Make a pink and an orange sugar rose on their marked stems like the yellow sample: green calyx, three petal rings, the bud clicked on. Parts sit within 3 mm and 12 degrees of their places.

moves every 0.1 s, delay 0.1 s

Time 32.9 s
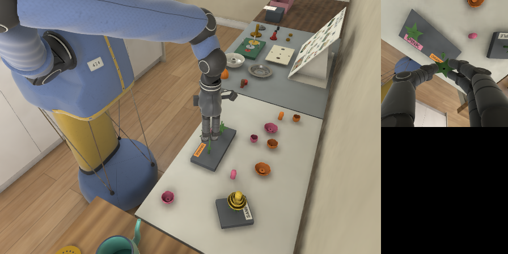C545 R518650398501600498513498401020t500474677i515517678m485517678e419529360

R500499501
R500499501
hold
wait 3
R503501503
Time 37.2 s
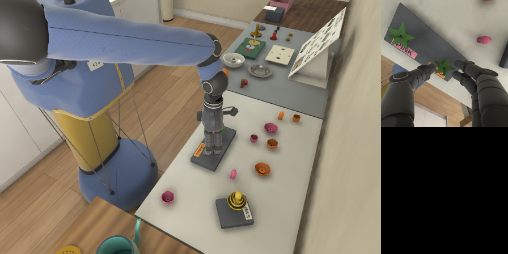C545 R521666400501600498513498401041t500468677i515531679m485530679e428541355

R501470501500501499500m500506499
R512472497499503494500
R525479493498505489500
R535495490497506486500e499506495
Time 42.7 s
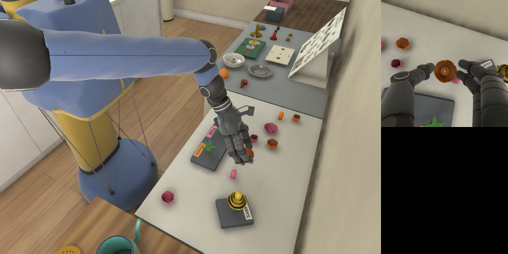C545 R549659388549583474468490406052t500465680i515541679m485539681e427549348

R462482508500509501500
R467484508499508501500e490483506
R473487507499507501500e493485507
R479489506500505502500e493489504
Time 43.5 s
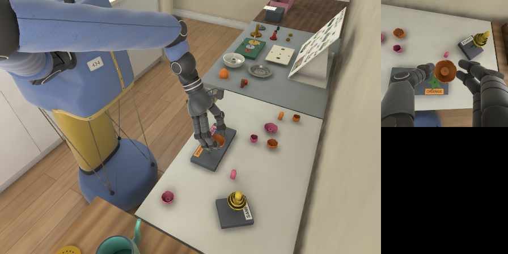C545 R526649392544583466452489413052t500465680i515541679m485539681e417538351

hold
hold
hold
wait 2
R497499507
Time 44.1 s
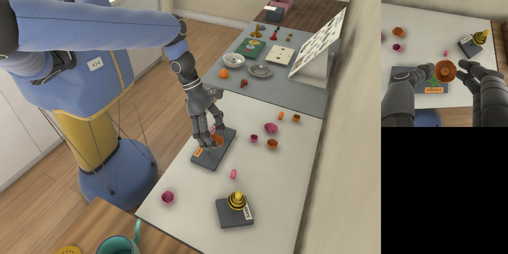C545 R525649392543584466451489413052t500465680i515541679m485539681e417538351

R495499513
R493500518
R493501519
R494502516
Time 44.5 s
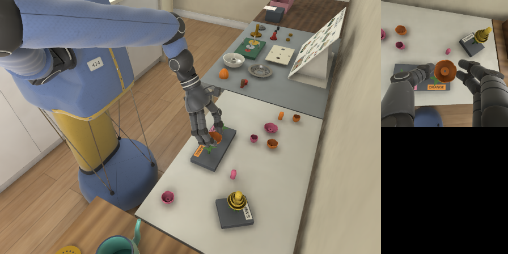C545 R523649396543584466451489413052t500465680i515541679m485539681e419537353

R495503512
R497505507
R499506503
R500507501
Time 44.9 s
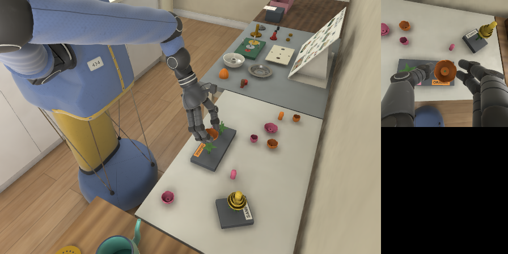C545 R521651401543584465451489413052t500465680i515541679m485539681e422536355

R499507501
R499507502
R499507502e503504499
R500509501
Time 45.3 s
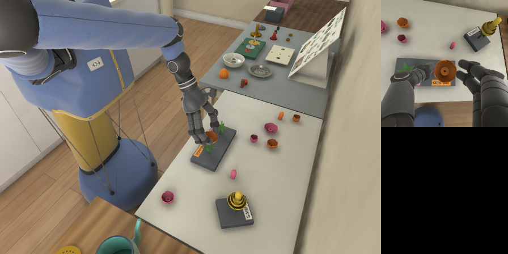C545 R521655401543584466451489413052t500465680i515541679m485539681e424538354

R500511501
R500513501
R499511502
R499505502
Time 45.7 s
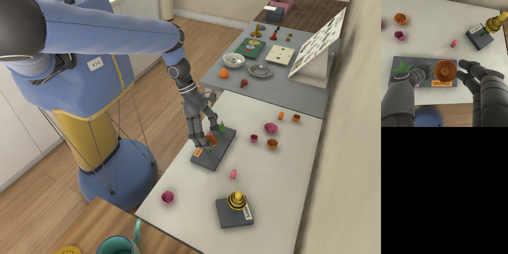C545 R521660401543584466451489413052t500465680i515541679m485539681e426540354

hold
hold
R500499501
hold
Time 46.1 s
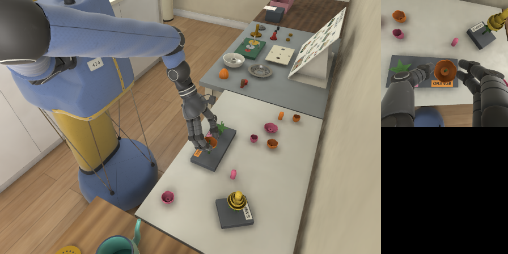C545 R521661401543584466451489413052t500465680i515541679m485539681e427541354

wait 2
Rt500502500m500497500
Rt500501500m500499500
Rt500499500i500501500m500501500
Rt500498500i500503500m500502500
Rt500496500i500504500m500504500
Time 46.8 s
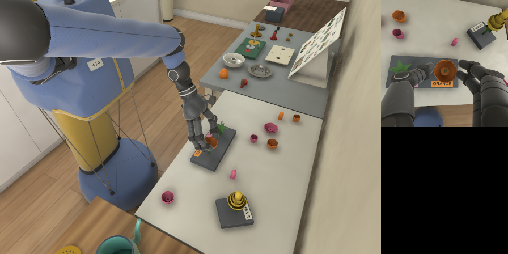C545 R521662401543584466451489413054t500465680i515542679m485540681e427541354

Rt500495499i500505500m500505499
Rt500489498i500509500m500506498
Rt500493498i500505500m500501498
Rt500497498i500501500m500498498
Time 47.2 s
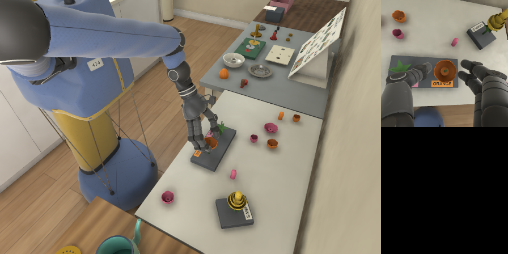C545 R521662401543584466451489413068t500456679i515549679m485545680e427541354

Ri500496500
R500498502t500502499i500494499m500498499
Ri500493499
Ri500495500
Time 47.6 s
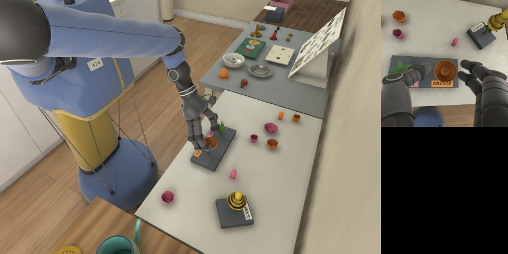C545 R521662401543584466451489413065t500456677i515545678m485542678e427541354

hold
hold
R499491501
R500483502
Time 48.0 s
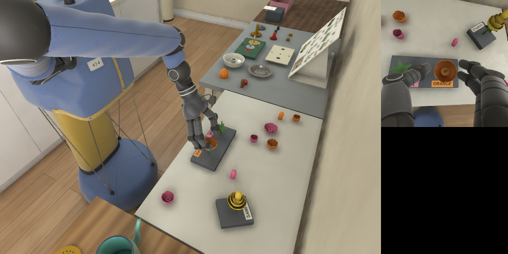C545 R521661401543584466451489413063t500457677i515542678m485542678e427541354

R505475505500499500500e492489503
R512473508499498500500
R526484516499497500500
R539499522500496500500
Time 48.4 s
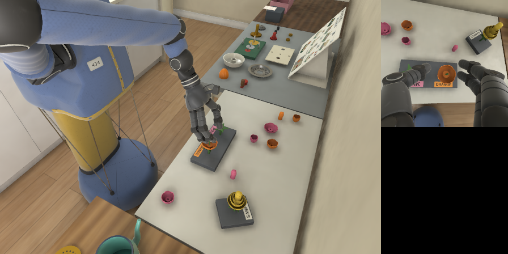C545 R525652403544583466453489412063t500457677i515542678m485542678e425536356

R545508525500495500500e534511517
R545511525500494499500e534511519
R544511526500494499500
R544511526500495499500
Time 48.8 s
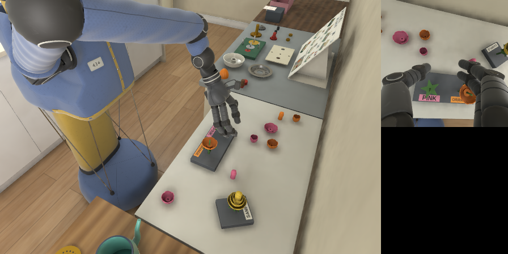C545 R545655414545584469460489409063t500457677i515541678m485542678e439539365

R545511526500495498500
R545512526500494498500
R545512525500494499500e531517521
R544511525500495499500
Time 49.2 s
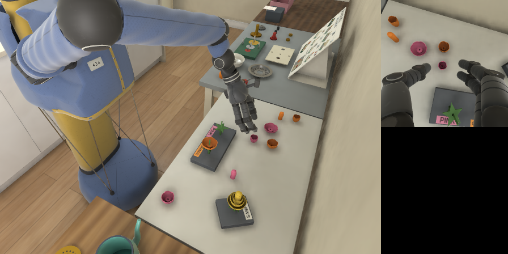C545 R564661424548584473467489406063t500457677i515541678m485542678e453545374

R539510523500495499500
R535509520500496498500
R528507516500497498500
R523505514500497499500
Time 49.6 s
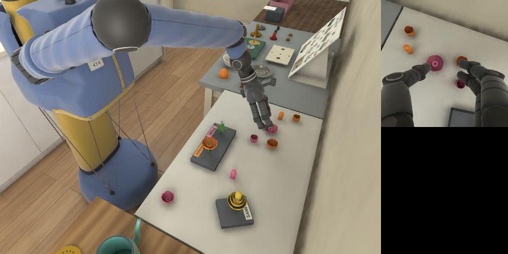C545 R581666434550583476472489405063t500457677i515541678m485542678e465551384

R516503510
R510502507
R505500504
R502499503
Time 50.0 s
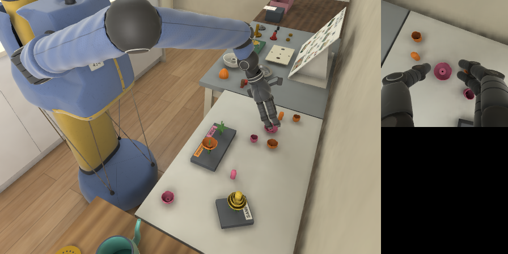C545 R587667437550583477474489404063t500457677i515541678m485542678e470554388

hold
hold
hold
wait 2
R500505501
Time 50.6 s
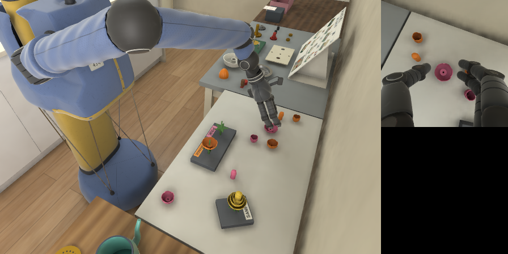C545 R588667437551583477474489404063t500457677i515541678m485542678e470555389

R500512500
R500518500
R499518500
R499515501
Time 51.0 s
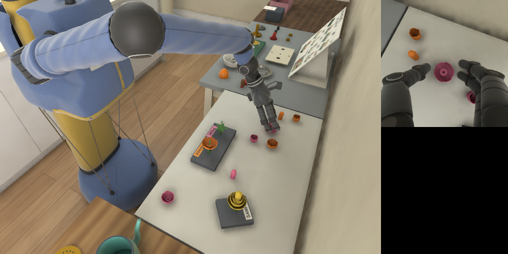C545 R588673437551583477474489404063t500457677i515541678m485542678e472557388

R499510501e504506502
Re503503502
R500500502
hold
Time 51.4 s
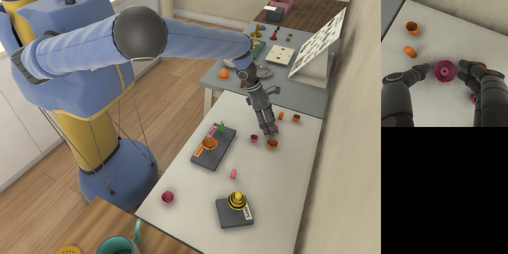C545 R588677437551583477474489404063t500457677i515541678m485542678e473559389

hold
Rt500504500m500497500
Rt500502501m500498501
Rt500502501
Rt500502501m500498501
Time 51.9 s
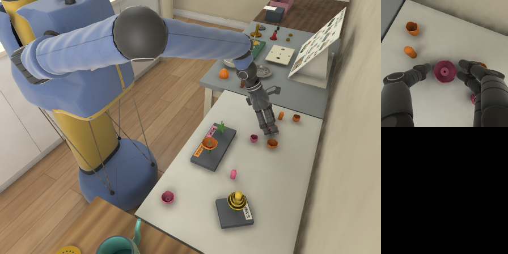C545 R588677437551583477474489404060t500459677i515541678m485540678e473560389

Rt500502501
Rt500502501m500498501
Rt500502501m500498501
Rt500502501
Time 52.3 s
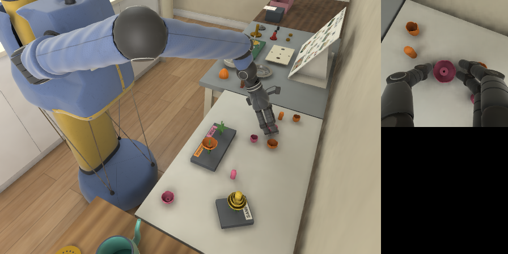C545 R588677437551583477474489404057t500461679i515541678m485539680e473560389

Rt500503501m500498501
R499499501
Rt500504500
Rt500504500m500498501
R499498501
R499491501m500497500
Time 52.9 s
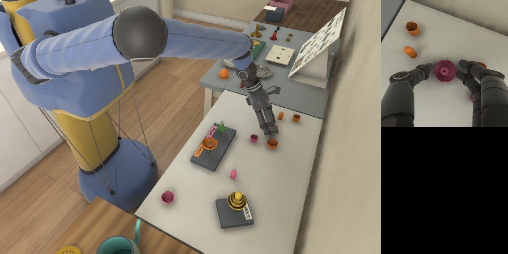C545 R588677437551583477474489404054t500464680i515541678m485539681e473560388

R497483500
R490476498499501500500
R482472494499503500500
R470473489500505500500
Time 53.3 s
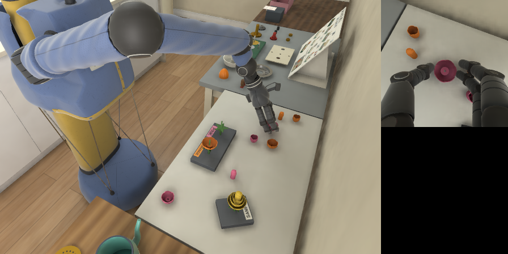C545 R586672436551583476474489404053t500465680i515541678m485539682e470556388

R460476484500506500500
R454479482500506500500
R453479482500507501500e472480482
R452480482500507501500
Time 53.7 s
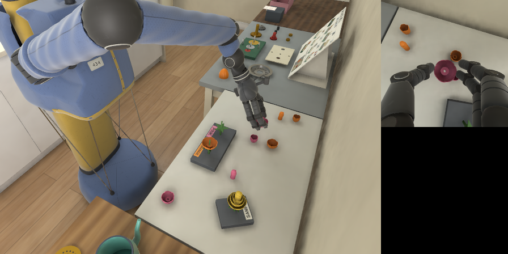C545 R570661429550582473466489406053t500465680i515541678m485539682e460547380

R453481483499507501500
R457482484499506501500
R462484485500505501500
R468487488500505501500e478488490
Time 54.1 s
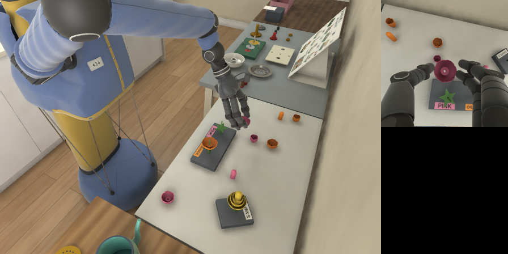C545 R551653421547582468458489410053t500465680i515541678m485539682e447539373

R474489490500504501500e481482500
R482491494e485481505
R488493497500501501500e490486505
R493497499500501501500e495494502
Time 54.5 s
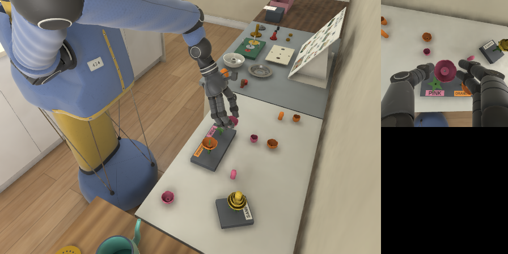C545 R539649416545583466454489412053t500465680i515541678m485539682e438531371

R497498500
hold
R499498501
hold
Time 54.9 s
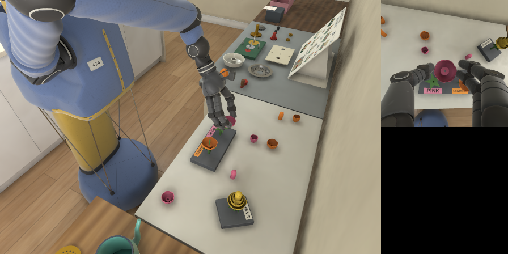C545 R537648416544583466453489412053t500465680i515541678m485539682e436529372

hold
hold
R498500507
R495500514
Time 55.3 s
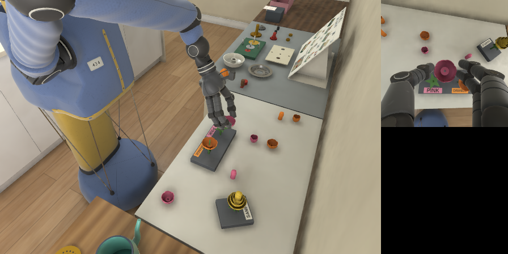C545 R537648416544583466453489412053t500465680i515541678m485539682e436529372

R493500520
R493500521
R494502518
R495504513
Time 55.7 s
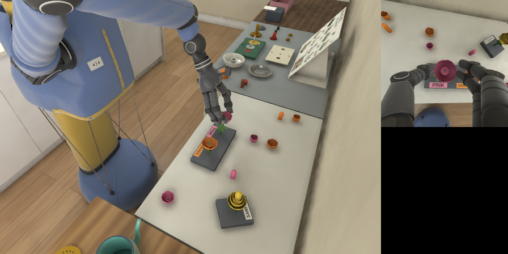C545 R535649423544583466453489412053t500465680i515541678m485539682e439528376

R497506507
R499506502
R500507501
R500507501
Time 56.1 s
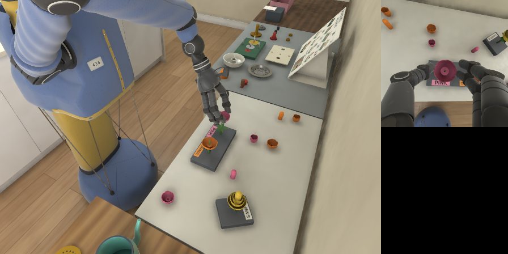C545 R534652425544583466453489412053t500465680i515541678m485539682e441529378

R500507502
R499507502
R499510502
R499512501e507507501
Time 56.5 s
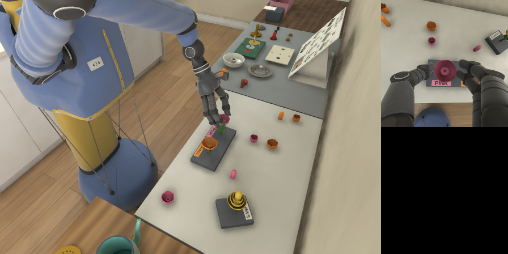C545 R534656426544583466453489412053t500465680i515541678m485539682e443531377

R500512501
R500510502
R499506501
R499502501
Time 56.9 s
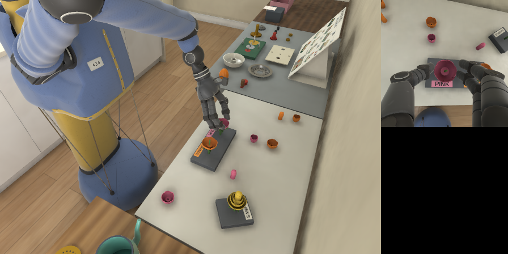C545 R534661426544583466453489412053t500465680i515541678m485539682e446533378

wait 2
Rm500497500
Rt500501500m500499500
Rt500499500i500501500m500501500
Rt500497500i500503500m500502500
Rt500496500i500504500m500504500
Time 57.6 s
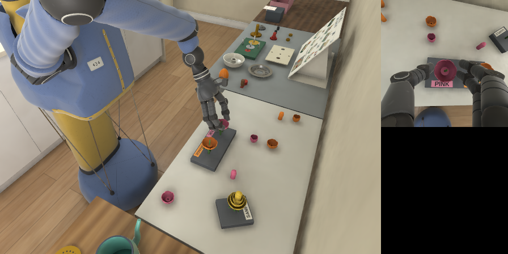C545 R534661426544583466453489412054t500465680i515541678m485540682e446533378

Rt500495499i500505500m500505499
Rt500489498i500509500m500506498
Rt500493498i500506500m500502498
Rt500497498i500502500m500499498
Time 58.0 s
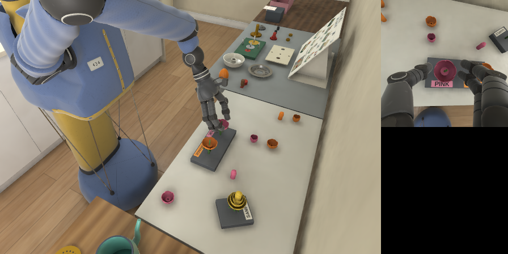C545 R534661426544583466453489412066t500458679i515547678m485545681e446533378

R500497501t500502498i500497499m500497498
R500490501i500494500
R501483501i500493500m500498499
R506476500499497500500t500501500i500494500
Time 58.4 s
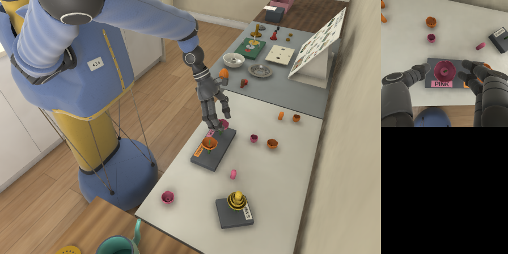C545 R534660425544583466453489412067t500456677i515548678m485543678e446533378

R515476498499494500500
R530489495500490500500e496507488
R542504491500487501500e504518485
R549513489500486500500e509526483
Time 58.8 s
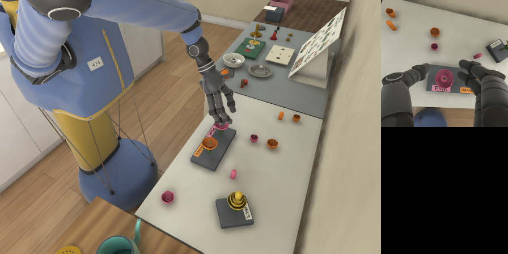C545 R541652424547583469460488409063t500457677i515542678m485542678e442531375

R549516489499485500500e510529482
R548516489499485499500e511529484
R546515490500485499500e510527486
R541513492500486499500
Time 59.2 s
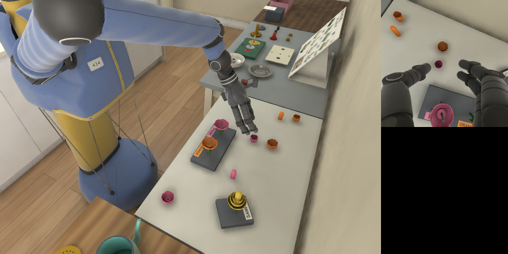C545 R562659419551583479481487403063t500457677i515542678m485542678e447542370

R536512492500488499500
R530510493500490499500
R524508495500492499500
R517504498
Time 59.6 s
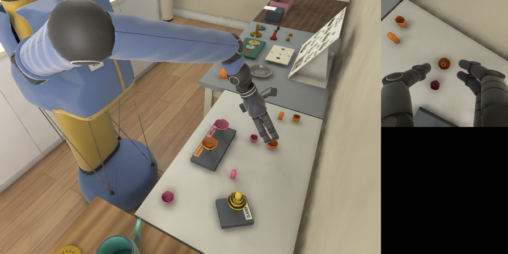C545 R578664415554584488498487401062t500457677i515542678m485542678e451550367

R510502499500498499500
R505501500
R503500500
hold
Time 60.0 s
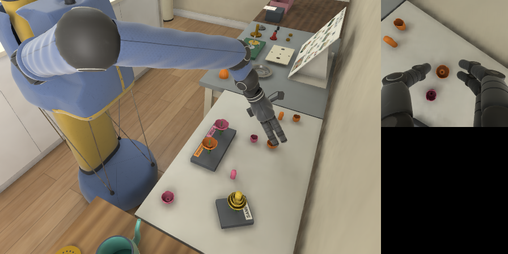C545 R584666414555583490502487401062t500457677i515542678m485542678e453553367

hold
hold
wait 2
R499505502t500505500i500495500m500495500
R499512502
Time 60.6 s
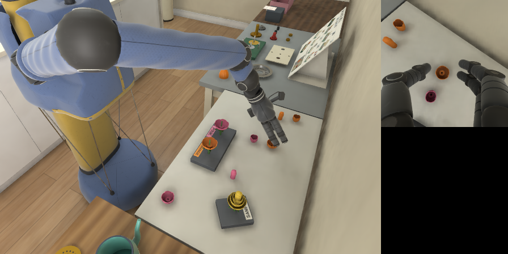C545 R584666414555583490502487401062t500457677i515542678m485542678e453553367

R499517502t500505500i500495500m500495500
R499518502t500501500i500499500m500499500
R498516502t500504499i500497499m500497499
R499510501t500502500i500498500m500498500
